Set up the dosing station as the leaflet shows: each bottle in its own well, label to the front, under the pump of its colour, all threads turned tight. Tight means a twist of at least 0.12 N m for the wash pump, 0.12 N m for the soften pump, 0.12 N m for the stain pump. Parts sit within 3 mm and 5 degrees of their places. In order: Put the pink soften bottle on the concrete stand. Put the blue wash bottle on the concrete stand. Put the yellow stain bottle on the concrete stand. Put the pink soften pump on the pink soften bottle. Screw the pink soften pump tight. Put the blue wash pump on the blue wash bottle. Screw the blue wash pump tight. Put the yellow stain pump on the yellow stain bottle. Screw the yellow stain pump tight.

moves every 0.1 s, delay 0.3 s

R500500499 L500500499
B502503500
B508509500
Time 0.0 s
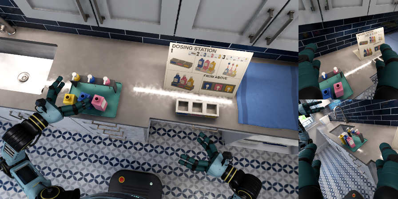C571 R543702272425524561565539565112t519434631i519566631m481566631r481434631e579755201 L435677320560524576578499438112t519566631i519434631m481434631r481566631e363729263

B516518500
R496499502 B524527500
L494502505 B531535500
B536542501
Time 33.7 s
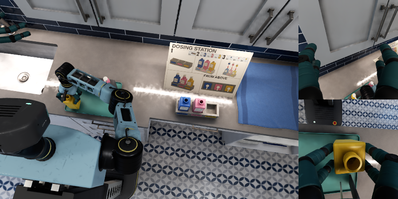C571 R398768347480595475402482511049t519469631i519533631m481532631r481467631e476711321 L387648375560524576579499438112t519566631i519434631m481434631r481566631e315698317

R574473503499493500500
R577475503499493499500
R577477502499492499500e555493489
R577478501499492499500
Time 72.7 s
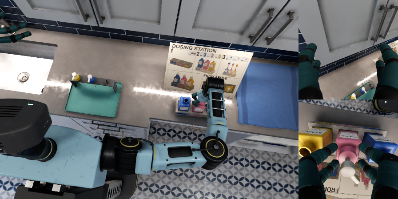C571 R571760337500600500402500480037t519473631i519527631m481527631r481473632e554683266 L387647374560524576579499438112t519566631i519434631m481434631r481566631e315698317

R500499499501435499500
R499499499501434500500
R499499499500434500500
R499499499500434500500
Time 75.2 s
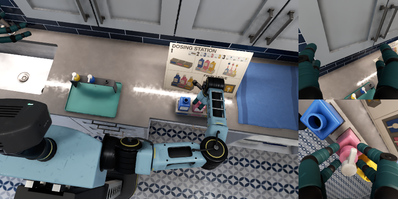C571 R571759337500600500573500569022t519481631i519520631m481520631r481481632e554683265 L387647374560524576579499438112t519566631i519434631m481434631r481566631e315698317

Rt500510496i500485494m500485494r500516494
Rt500513494i500479490m500479490r500522489
R499499499500504500500t500510496i500483492m500484493r500518492
R499499499500522500500t499510497i500483493m500485494
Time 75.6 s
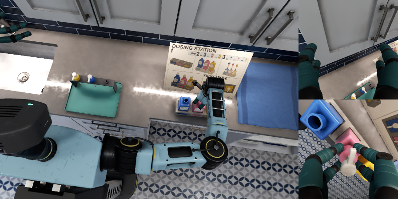C571 R571759337500600500573500569013t519486631i519515631m481515630r481485631e554683265 L387647375560524576579499438112t519566631i519434631m481434631r481566631e315698317

R499499499500544500500t499509497i500484493
R499500499500559500500m500486494r500516493
R499500499500565500500t499507497i500486494m500487495r500514494
R499500499499566500500i500488495m500489495r500512495
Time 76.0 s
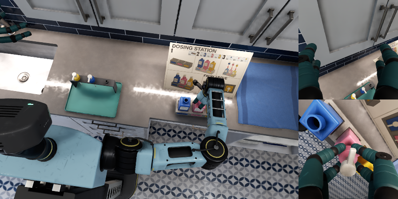C571 R571760337500600500582500558008t519488630i519513630m481512629r481488630e554683265 L387647374560524576579499438112t519566631i519434631m481434631r481566631e315698317

R499499499500567500500t499506498i500489496m500490496r500511496
R499499499500567500500t500505498i500490496m500491496
R499499499500567500500m500491497r500511496
R499500499500566501500r500510496
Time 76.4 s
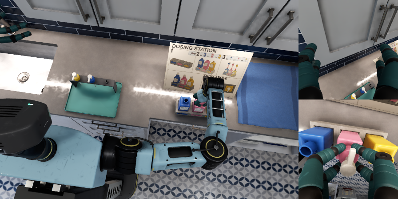C571 R571760337500600500600500493009t519488630i519513630m481512630r481488630e554683266 L387647374560524576579499438112t519566631i519434631m481434631r481566631e315698317

R499500499500566500500i500491497m500492497
R499500499499566500500t499505498
R499500498499567500500
R499500499500567500500r500509496
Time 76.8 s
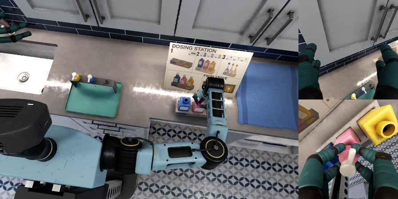C571 R571760337500600500564500423009t519488630i519513630m481513630r481487630e554683265 L387647374560524576579499438112t519566631i519434631m481434631r481566631e315698317

R499500499500567500500t500504498
R499500499500566501500e500499501
R499500499500566501500r500510496
R500500499500566500500t499506498i500489495m500490496r500512495
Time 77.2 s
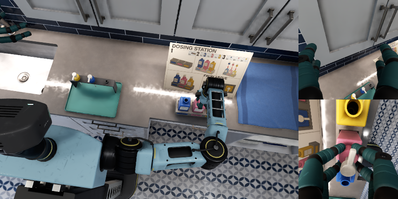C571 R571760337500600500488500401010t519488630i519513630m481513630r481487630e554683265 L387647375560524576579499438112t519566631i519434631m481434631r481566631e315698317

R499500499499567500500t499507498i500487495m500488496r500513495
R499500499499567501500m500488495r500514494
R499500499500563501500
R499500499500544500500t500506498i500491497m500491497r500510496
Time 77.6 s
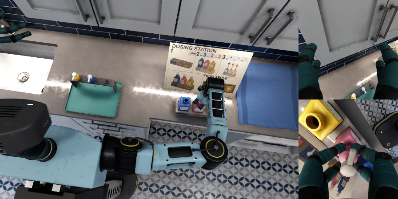C571 R571760337500600500420500440010t519487630i519513630m481513630r481487630e554683265 L387647374560524576579499438112t519566631i519434631m481434631r481566631e315698317

R499500499500523500500m500491496
hold
Ri500492497m500492497r500508497
hold
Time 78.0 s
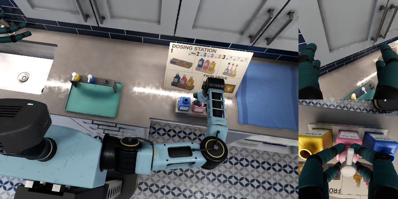C571 R571760337500600500401500513010t519486630i519513630m481513630r481488630e554683266 L387647375560524576579499438112t519566631i519434631m481434631r481566631e315698317

Rt500504499i500494498m500494498r500505498
Rt500501499i500498499m500498499r500502499
Rt500499500i500501500m500501500r500499500
Rt500497500i500503500m500503500r500497500
Rt500496500i500505500m500505500r500495500
Rt499487500i500514500m500513500r500484500
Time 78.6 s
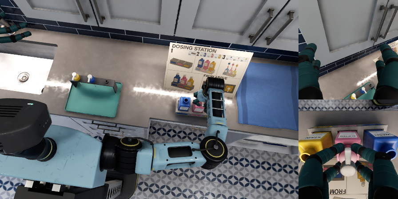C571 R571760337499600500401499515012t519485630i519513630m481513630r481488630e554683266 L387647375560524576579499438112t519566631i519434631m481434631r481566631e315698317

R500499498t499486500i500516500m500512501r500482501
Rt499492501i500510501r500487501
Ri500503500r500496500
Rt500501500m500502500
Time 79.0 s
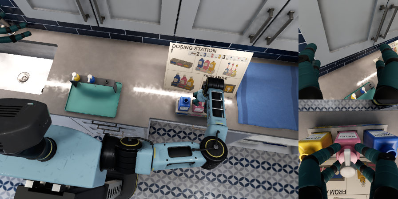C571 R571760337499600500401499516030t519476631i519522631m481521630r481479630e554683266 L387647374560524576579499438112t519566631i519434631m481434631r481566631e315698317

R499496499i500499500r500501500
R499483499
R499468499
R497457500500498500500
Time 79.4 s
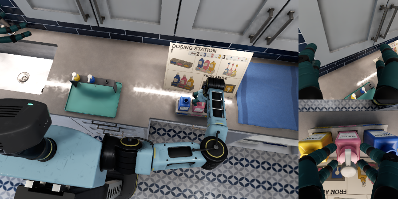C571 R572760337499600500401499516041t518472631i519529631m481527631r481471631e554683265 L387647375560524576579499438112t519566631i519434631m481434631r481566631e315698317

R492455500500495500500
R477459504500485500500
R460465507500475500500
R444472512500464500500
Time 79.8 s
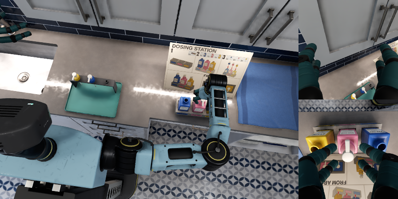C571 R571749337500600500401500515040t518472631i519528631m481528631r481471631e554680264 L387647374560524576579499438112t519566631i519434631m481434631r481566631e315698317

R432478514499457499500
R426483516499453500500
R423488516500451500500e496521529
R423492516500451501500e494522534
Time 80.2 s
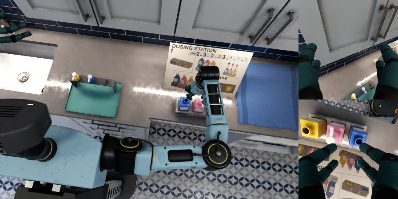C571 R554737341501600500403501477040t518472631i519528631m481528631r481471631e554678264 L387647374560524576579499438112t519566631i519434631m481434631r481566631e315698317

R423496517500452500500
R422499517500453500500
R422501517500454501500
R423502517500454501500
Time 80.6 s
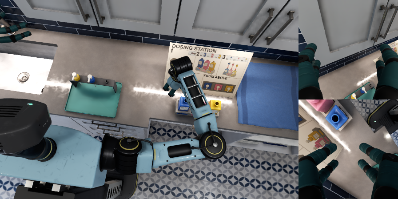C571 R531734346501600500427501431040t518472631i519528631m481528631r481471631e553684272 L387647375560524576579499438112t519566631i519434631m481434631r481566631e315698317

R424502516500454501500
R424503516501454500500e466513552
R423504516501454501500e464504551
R424504517501455501500e459500550
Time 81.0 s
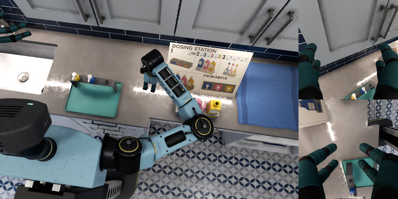C571 R504734353501600500476500403040t518472631i519528631m481528631r481471631e547693289 L387647375560524576579499438112t519566631i519434631m481434631r481566631e315698317

R425505517500455501500
R425506518501455500500
R425506518501455501500
R425507518501455501500
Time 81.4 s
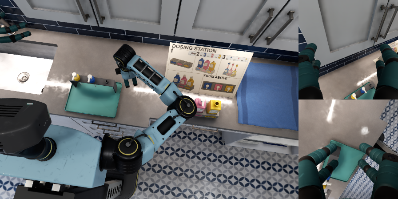C571 R477736360501600500531500405040t518472631i519528631m481528631r481471631e534696307 L387647375560524576579499438112t519566631i519434631m481434631r481566631e315698317

R426508518500455501500
R428511518501456501500
R433514517501459502500
R448519513501468502500
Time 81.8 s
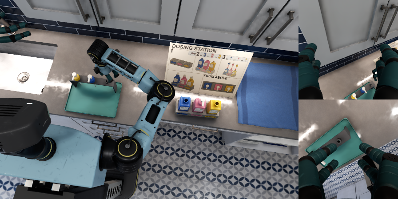C571 R450738367501600499577499436040t518472631i519528631m481528631r481471631e515696322 L387648375560524576579499438112t519566631i519434631m481434631r481566631e315698317

R466522508501478502500
R484517504
R495509502
R501503500501499501500
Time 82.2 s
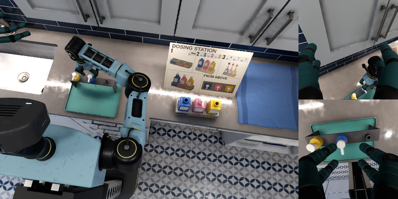C571 R428744373501600499598499478040t518472631i519528631m481528631r481471631e492693330 L386648375560524576579499438112t519566631i519434631m481434631r481566631e315698317

hold
hold
R500515498
R500531498501501500500
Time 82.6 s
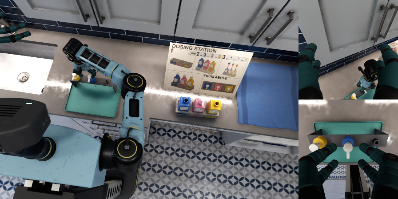C571 R425747374500600500599500485040t518472631i519528631m481528631r481471631e488694330 L387647375560524576579499438112t519566631i519434631m481434631r481566631e315698317

R500541498
R501539498
R501532498
R501524498
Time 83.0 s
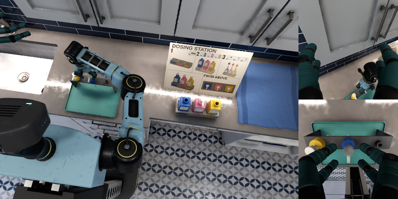C571 R425754374500600500599500484040t518472631i519528631m481528631r481471631e487696329 L387648375560524576579499438112t519566631i519434631m481434631r481566631e315698317

R501514499
hold
hold
hold
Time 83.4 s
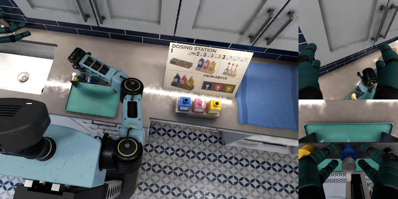C571 R425765374500600500599500484040t518472631i519528631m481528631r481471631e485701327 L387647375560524576579499438112t519566631i519434631m481434631r481566631e315698317

hold
hold
R502499498
hold
R502499498
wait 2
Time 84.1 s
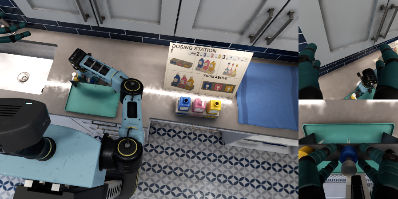C571 R425766374500600500599500484040t518472631i519528631m481528631r481471631e485701327 L387647375560524576579499438112t519566631i519434631m481434631r481566631e315698317

Rt500512500i500488500m500488500r500511500
hold
Rt500512500i500488500m500488500r500511500
Rt500502499i500496499m500496499r500504499
Rt500507497i500489496m500489496r500511496
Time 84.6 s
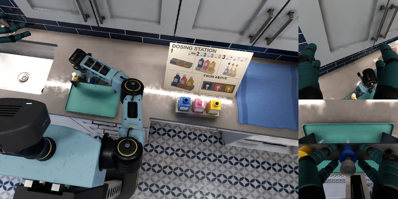C571 R425766373500600500599500484036t518474631i519526631m481526631r481473631e486701327 L387647375560524576579499438112t519566631i519434631m481434631r481566631e315698317

Rt500513495i500481492m500481492r500519492
Rt500513495i500481492m500481491r500519492
Rm500482492
R502491499r500517493
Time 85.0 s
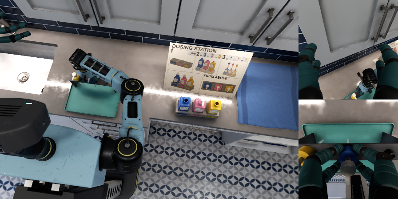C571 R425766373500600500599500484014t518485630i519515630m481515630r481484630e486701327 L387648375560524576579499438112t519566631i519434631m481434631r481566631e315698317

R502476499m500482492r500518493
R502457499i500483492r500518492
R501440498t500511495i500482491m500481491r500519491e505480507
R501437498
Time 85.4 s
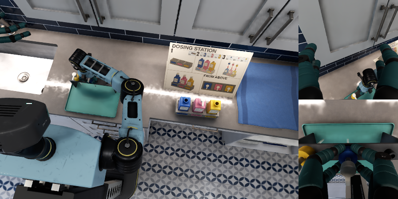C571 R425764374500600500599500484009t519487629i519512629m481513630r481486629e487700328 L387648375560524576579499438112t519566631i519434631m481434631r481566631e315698317

R501445498
R502459498499500500500t499511496i500482492
R503472497
R508480492
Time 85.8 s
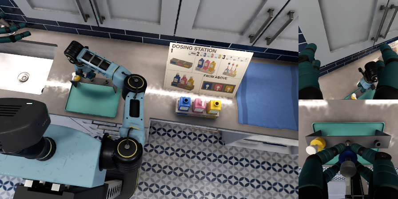C571 R425745373500600501599500484008t519488629i519512629m481512630r481486630e489693330 L387647375560524576578499438112t519566631i519434631m481434631r481566631e315698317

R515484485
R528487474t500510496i500483492m500482492r500518492
R544492463501499500500e552497491
R558495457t500509496i500485493m500484493r500517493
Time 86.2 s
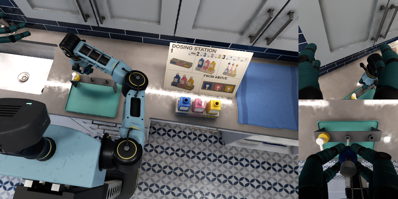C571 R426736373500600500599500484008t519488629i519512630m481512630r481486630e490690331 L387648375560524576579499438112t519566631i519434631m481434631r481566631e315698317

R568497457500499499500r500516493
R572498462499499499500
R575497470
R576496476498499499500
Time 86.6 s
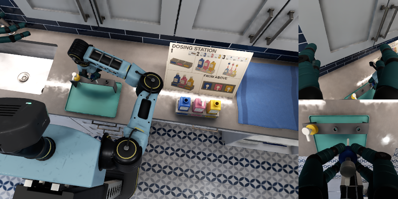C571 R439732362499600503599501485008t519488629i519512630m481512630r481486630e507690327 L387648375560524576578499438112t519566631i519434631m481434631r481566631e315698317

R578495481498499499500
R579494484t499508497i501486494m501485493
R580493486498499499500
R580493487
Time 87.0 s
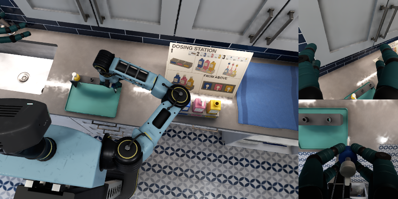C571 R467731350500600503599501486008t519488629i519512630m481512630r481486630e536689309 L387647375560524576578499438112t519566631i519434631m481434631r481566631e315699317

R580493488499499500500
R580493489499499500500
R580493490
R580494491499499499500
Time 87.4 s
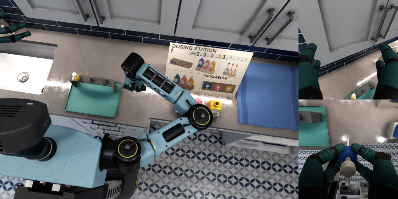C571 R495729345500600502599501487009t519487630i519512630m481513630r481486630e549683288 L387647374560524576578499438112t519566631i519434631m481434631r481566631e315698317

R580495491499499499500i501486494
R578498492i501486494
R573501492500499499500i501486494m501485494
R561508493i501486494m501485494
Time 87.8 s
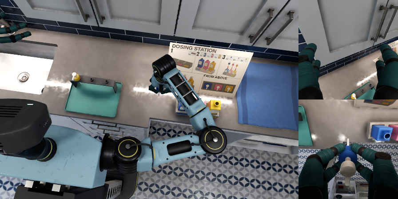C571 R523726342499600500599501488009t519487630i519512630m481513630r481486630e554678270 L387647374560524576578499438112t519566631i519434631m481434631r481566631e315698317

R544515494
R526516497i501486494m501485493r501515494
R512511498
hold
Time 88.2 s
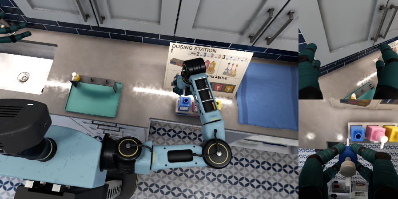C571 R545727340498600500599502489009t519487630i519512630m481513630r481486630e554675264 L387647374560524576578499438112t519566631i519434631m481434631r481566631e315698317

hold
hold
Ri501487494m501486493r501515493
hold
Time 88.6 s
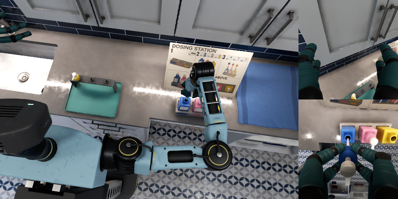C571 R552731339499600500599501489009t519487630i519512630m481513630r481486630e554675262 L387647375560524576579499438112t519566631i519434631m481434631r481566631e315698317

R499499499
R498499500i501486494m501485494r501515494
R497499500i501486494m501484493r501516493
hold
hold
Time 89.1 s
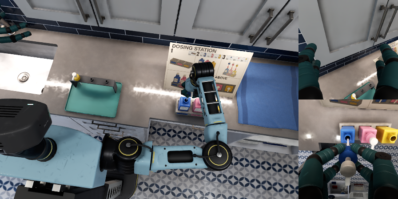C571 R552731339499600500599501489009t519487630i519512630m481513630r481486630e554675262 L387647375560524576579499438112t519566631i519434631m481434631r481566631e315698317

hold
R499502499500497500500
R499506499500495500500
R499516499
R499526499i501486494m501485493r501515493
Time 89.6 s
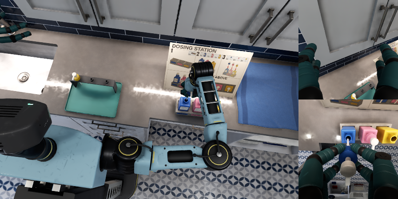C571 R552731339500600500599500489009t519487630i519512630m481513630r481486630e554675263 L387647375560524576579499438112t519566631i519434631m481434631r481566631e315698317

R500535498i501486494m501485493r501515493
R500540498i501486494m501485493r501515493
R499539498i501486494m501484493r501516493
R499536498i501486494m501484493r501516493
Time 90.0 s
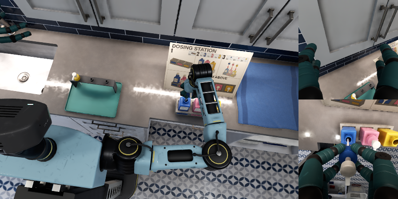C571 R552736339499600500600501494009t519487630i519512630m481513630r481486630e554676263 L387647374560524576579499438112t519566631i519434631m481434631r481566631e315698317

R499528499i501486494m501484493r501516493
R499521499i501486494m501484493r501515493
R499512499i501486494m501484493r501515493
Ri501486494m501485493r501515493
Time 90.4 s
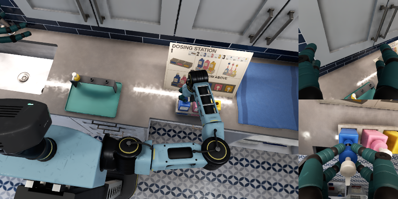C571 R552752339499600500600501494009t519487630i519512630m481513630r481486630e554679265 L387647375560524576579499438112t519566631i519434631m481434631r481566631e315698317

Ri501486494m501485493r501515493
Ri501486494m501485493r501515493
Ri501486494m501484493r501516493
Ri501486494m501484493r501516493
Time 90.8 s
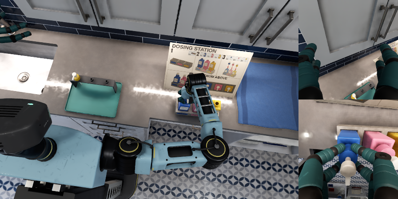C571 R552756339499600500600501494009t519487630i519512630m481513630r481486630e554680266 L387647375560524576579499438112t519566631i519434631m481434631r481566631e315698317

R500500499500500499500i501486494m501484493r501516493
R500501499i501486494m501484493r501515493
R500504499i501486494m501485493r501515493
R499506499i502486494m502485493r501515493
R499507499i502486494m502484493r502515493
R499506499i502486494m502484493r502516493
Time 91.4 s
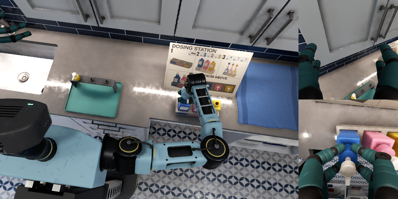C571 R552756339500600500600500494009t519487630i519512630m481513630r481486630e554680266 L387647375560524576579499438112t519566631i519434631m481434631r481566631e315698317

Ri502486494m502484493r502516493
Ri502486494m502484493r502516493
Ri502486494m502485493r502515493
Ri502486494m502485493r502515493
